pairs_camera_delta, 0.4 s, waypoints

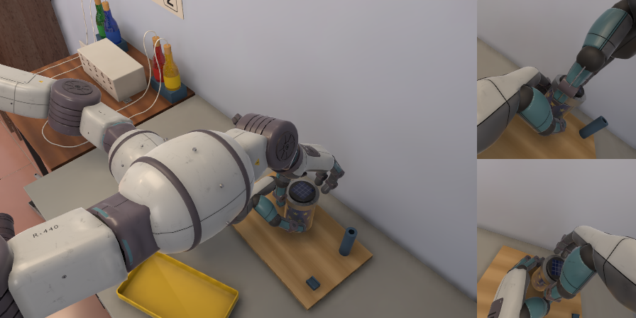R 138 69 865, 0 68 74, 90 -32 30, 83, tips 22 7 153, 34 109 155, 9 110 155. L 142 126 914, 87 46 15, -26 70 -66, 56, tips 22 -25 153, 30 -99 155, 6 -103 154. Camera 809, 0 -68 -74

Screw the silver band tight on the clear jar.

R: position x=+2 y=+1 z=-1 rotation rx=+0.4 ry=-19.8 rz=-21.7 grip=+1 thumb thumb_x=+0 thumb_y=-1 thumb_z=+0 index index_x=+0 index_y=+0 index_z=+0 middle middle_x=+1 middle_y=+0 middle_z=+0 | L: position x=+1 y=+0 z=+0 grip=-15 thumb thumb_x=+2 thumb_y=-23 thumb_z=-5 index index_x=+0 index_y=+16 index_z=-2 middle middle_x=+0 middle_y=+8 middle_z=-1
